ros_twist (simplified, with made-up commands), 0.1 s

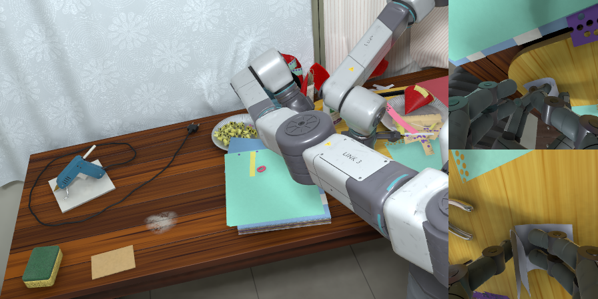R 431 -205 50, 19 -35 -92, -44 80 -40, 11, tips 0 -15 145, 12 13 146, -12 13 146. L 500 -151 99, -59 5 -81, 10 -99 -13, 13, tips 0 16 146, 12 -15 146, -12 -15 146. Camera 24 723 917, 53 -58 -62, -80 -58 -14

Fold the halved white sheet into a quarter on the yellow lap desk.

right_twist: {linear: {x: -0.003, y: 0.004, z: 0.008}, angular: {x: -0.47, y: -0.21, z: 0.01}}
right_gripper: {position: 0.011}
right_thumb: {thumb_x: 0.000, thumb_y: 0.000, thumb_z: 0.000}
right_index: {index_x: 0.000, index_y: 0.000, index_z: 0.000}
right_middle: {middle_x: 0.000, middle_y: 0.000, middle_z: 0.000}
left_twist: {linear: {x: 0.000, y: 0.000, z: 0.000}, angular: {x: 0.00, y: 0.00, z: 0.00}}
left_gripper: {position: 0.014}
left_thumb: {thumb_x: 0.000, thumb_y: 0.000, thumb_z: 0.000}
left_index: {index_x: 0.000, index_y: 0.000, index_z: 0.000}
left_middle: {middle_x: 0.000, middle_y: 0.000, middle_z: 0.000}
